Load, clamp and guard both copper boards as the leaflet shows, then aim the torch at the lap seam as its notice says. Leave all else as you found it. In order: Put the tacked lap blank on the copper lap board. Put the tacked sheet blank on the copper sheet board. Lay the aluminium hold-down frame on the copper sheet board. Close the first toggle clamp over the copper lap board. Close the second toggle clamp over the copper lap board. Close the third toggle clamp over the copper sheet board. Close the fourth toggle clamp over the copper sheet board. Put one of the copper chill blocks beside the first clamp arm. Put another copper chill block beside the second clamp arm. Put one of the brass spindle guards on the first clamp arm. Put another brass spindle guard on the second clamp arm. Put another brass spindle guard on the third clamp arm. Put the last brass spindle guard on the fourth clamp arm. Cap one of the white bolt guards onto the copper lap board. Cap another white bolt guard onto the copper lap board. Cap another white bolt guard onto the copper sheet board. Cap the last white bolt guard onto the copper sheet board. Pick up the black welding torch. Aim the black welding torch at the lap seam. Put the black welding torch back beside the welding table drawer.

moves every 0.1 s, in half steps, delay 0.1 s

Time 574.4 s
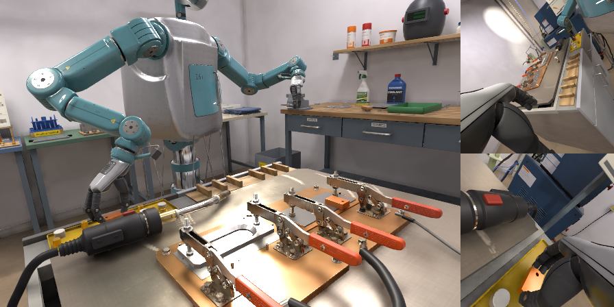C514 R421571416500600500432500426041t516518624i521574625m504575625e375493454 L572525570497598483516518597096t515512623i521394624m504394625e527500643

R585442486500468500500e535492446
R591446484500468500500e541494442
R593450486500468500500e547494438
R593456486502466500500e555492439
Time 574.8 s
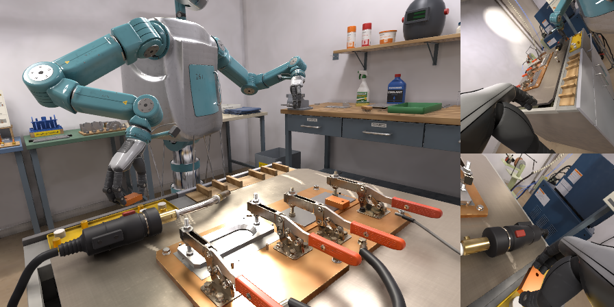C514 R438559413500600500449500414041t516518624i521574625m504575625e381491443 L572525570497598483516518597096t515512623i521394624m504394625e527500643

R597464485502466500500e561492439
R601474483500466500500e569492441
R603482483500468500500e573498449
R603486483500468498500
